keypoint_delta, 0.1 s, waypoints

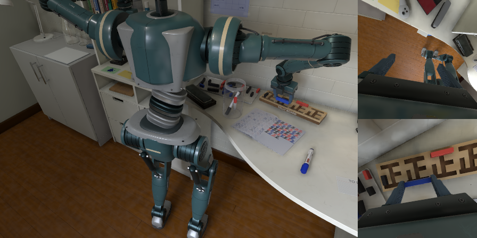R 491 694 990, 25 94 24, 70 0 -72, 67. L -269 402 1189, 0 100 0, 92 0 -38, 110. Base. Camera 756, -3 63 78, 100 5 0

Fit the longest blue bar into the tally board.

R500508500507500493493500507 L500499500 B501500500
